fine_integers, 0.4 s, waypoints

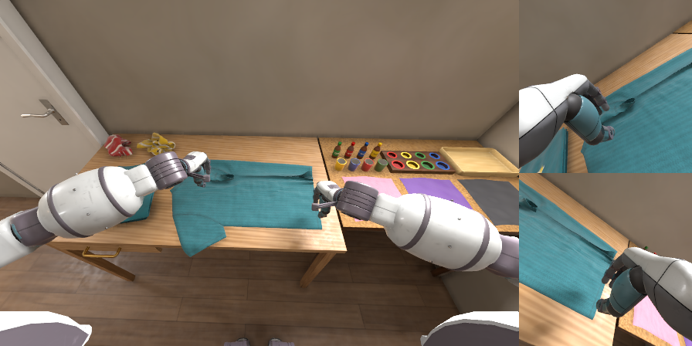R 488 -231 913, -1 0 -100, 100 -3 -1, 38, tips 21 29 154, 30 88 154, 6 87 155. L 594 221 967, 15 -1 -99, -99 4 -15, 38, tips 21 -29 153, 30 -87 154, 6 -87 154. Base. Head 0 49. Camera 106 0 1546, 66 0 -75, 0 -100 0
48801,-23078,91278,-22483,-21882,129,3820,2127,2884,15355,3006,8762,15434,575,8726,15476,59370,22059,96715,-21052,21823,-1734,3833,2131,-2853,15298,2988,-8709,15417,570,-8743,15446,0,0,0,9,8485

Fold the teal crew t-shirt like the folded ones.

48167,-23022,86296,-22493,-21887,126,3876,2106,2842,15356,3003,8759,15437,578,8724,15481,45456,23099,90133,-21730,22693,-56,3827,2119,-2865,15297,2992,-8712,15415,581,-8725,15387,11,2,-1,9,8478
